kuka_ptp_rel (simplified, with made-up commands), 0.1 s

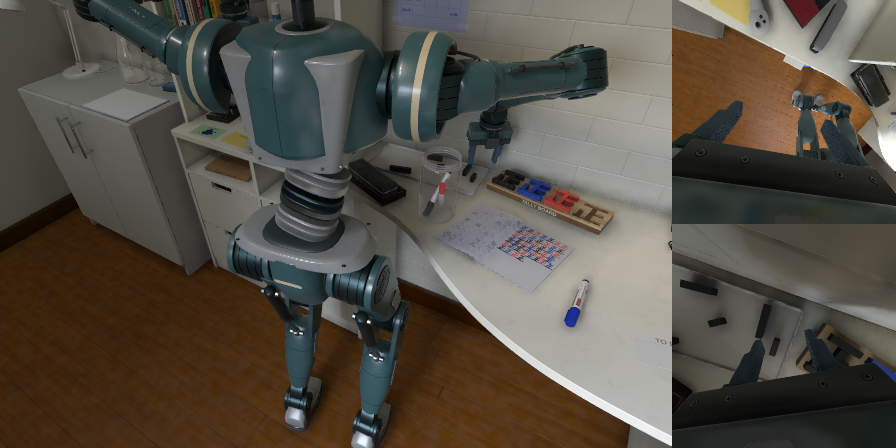R joints 86 52 -118 90 81 -48 22, 506 -300 67, 20 7 -98, 36 -93 1, 57. L joints -1 112 14 128 -65 87 -140, 313 337 354, 0 0 -100, 0 -100 0, 110. Torso joints 415. Base. Camera -684 -364 756, 71 33 -63, 38 -92 -5

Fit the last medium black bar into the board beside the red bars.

R: PTP_REL {A1 -0.36, A2 -3.13, A3 0.20, A4 -0.51, A5 -2.70, A6 -0.24, A7 8.05}
L: PTP_REL {A1 -0.04, A2 0.06, A3 0.06, A4 -0.04, A5 0.06, A6 0.00, A7 -0.01}
